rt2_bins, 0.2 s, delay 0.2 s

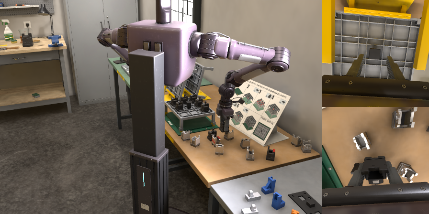R 245 -263 99, 0 -1 -100, -74 -68 1, 45. L 628 303 186, 66 -57 -49, 65 76 0, 50. Base. Camera -1256 -723 906, 79 45 -41, 49 -87 -2

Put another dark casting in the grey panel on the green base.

0 144 161 141 128 128 133 181 128 128 128 128 128 128 140 128 128 128
